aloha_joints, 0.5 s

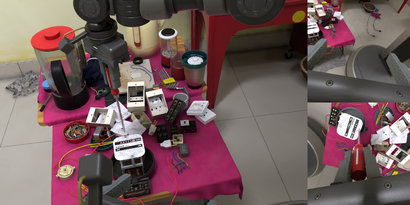R joints 10 3 17 82 -3 -92 126, 458 -376 304, 0 1 -100, 63 -78 0, 20. L joints 59 28 -103 84 -37 33 -154, 369 45 428, -45 -74 -49, -87 50 5, 110. Torso joints 773. Camera 371 296 808, -1 -75 -66, -99 8 -9
[1.030, 0.490, -1.795, 1.473, -0.647, 0.568, -2.681, 1.00, 0.166, 0.047, 0.304, 1.424, -0.046, -1.599, 2.202, 0.18, 0.773]

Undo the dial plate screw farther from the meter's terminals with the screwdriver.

[1.030, 0.490, -1.795, 1.473, -0.647, 0.568, -2.681, 1.00, 0.188, 0.052, 0.206, 1.395, 0.408, -1.595, 2.713, 0.00, 0.773]
